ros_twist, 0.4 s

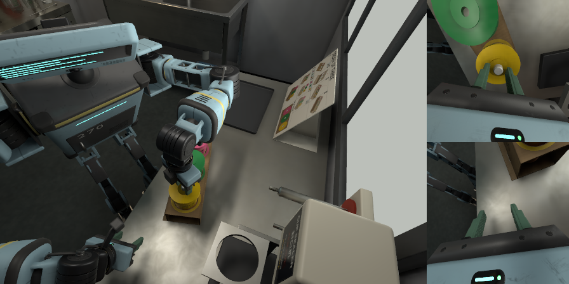R 508 -144 72, -31 49 -82, 84 54 0, 55. L 516 57 150, 1 0 -100, 100 0 1, 34. Base. Camera 801 -117 751, -45 46 -77, 69 73 3

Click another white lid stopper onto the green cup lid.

right_twist: {linear: {x: 0.000, y: 0.000, z: 0.000}, angular: {x: 0.00, y: 0.00, z: 0.00}}
right_gripper: {position: 0.055}
left_twist: {linear: {x: -0.042, y: 0.075, z: 0.075}, angular: {x: 0.01, y: 0.01, z: -0.01}}
left_gripper: {position: 0.034}
cmd_vel: {linear: {x: 0.000, y: 0.000}, angular: {z: 0.000}}
